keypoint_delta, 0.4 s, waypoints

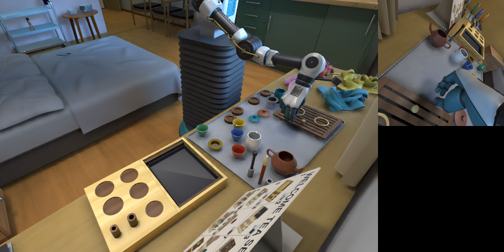R 414 563 726, 11 99 11, -75 16 -64, 8, tips 15 35 125, 24 58 126, 6 58 125, -10 40 66, -21 39 60. Base. Camera 631, -3 63 77, 100 4 0

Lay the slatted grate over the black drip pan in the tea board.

R499499500500501500500501501t500500500i500499500m500499500r500500499l500500499 B541537500
